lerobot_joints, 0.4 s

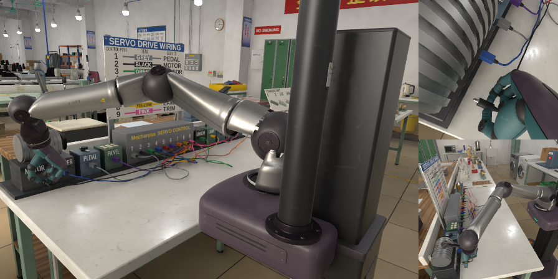R joints -8 75 60 51 107 -87 -30, 655 283 43, 16 36 -92, -5 -93 -37, 2, tips 18 34 106, 19 57 107, 7 45 63, -10 43 55, -22 42 51. Torso joints 640. Base. Camera -226 572 403, 63 -74 -25, -76 -65 4
{"j1.pos": -7.9, "j2.pos": 74.8, "j3.pos": 60.1, "j4.pos": 50.6, "j5.pos": 106.9, "j6.pos": -86.9, "j7.pos": -30.0, "grip.pos": 2, "thumb_x.pos": 18.1, "thumb_y.pos": 34.1, "thumb_z.pos": 106.0, "index_x.pos": 18.6, "index_y.pos": 57.1, "index_z.pos": 107.4, "middle_x.pos": 6.8, "middle_y.pos": 44.7, "middle_z.pos": 62.7, "ring_x.pos": -10.1, "ring_y.pos": 43.4, "ring_z.pos": 55.4, "little_x.pos": -21.9, "little_y.pos": 42.1, "little_z.pos": 51.0, "t1.pos": 639.8, "forward.pos": 0.0, "left.pos": 0.0, "turn_left.pos": 0.0}

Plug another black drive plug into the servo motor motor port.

{"j1.pos": -10.8, "j2.pos": 77.6, "j3.pos": 59.6, "j4.pos": 41.1, "j5.pos": 106.2, "j6.pos": -87.7, "j7.pos": -36.1, "grip.pos": 0, "thumb_x.pos": 20.0, "thumb_y.pos": 44.2, "thumb_z.pos": 100.9, "index_x.pos": 20.6, "index_y.pos": 47.4, "index_z.pos": 102.0, "middle_x.pos": 6.8, "middle_y.pos": 44.7, "middle_z.pos": 62.6, "ring_x.pos": -10.2, "ring_y.pos": 43.7, "ring_z.pos": 55.2, "little_x.pos": -21.3, "little_y.pos": 41.4, "little_z.pos": 51.2, "t1.pos": 639.8, "forward.pos": 0.0, "left.pos": -0.1, "turn_left.pos": 0.0}
